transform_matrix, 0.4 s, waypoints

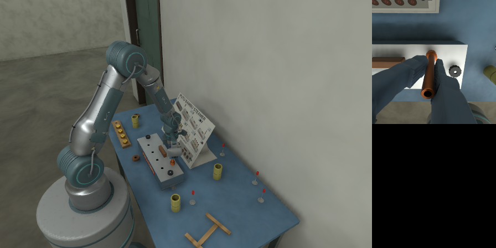R 447 124 145, 1 0 -100, -29 -96 0, 13. Base. Camera 87 -681 1009, 38 70 -60, 88 -47 1
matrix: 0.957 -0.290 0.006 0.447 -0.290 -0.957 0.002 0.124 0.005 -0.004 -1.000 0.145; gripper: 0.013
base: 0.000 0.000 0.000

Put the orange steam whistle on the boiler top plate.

matrix: 0.407 -0.913 0.001 0.444 -0.913 -0.407 0.000 0.128 0.001 -0.001 -1.000 0.141; gripper: 0.000
base: 0.000 -0.001 0.000
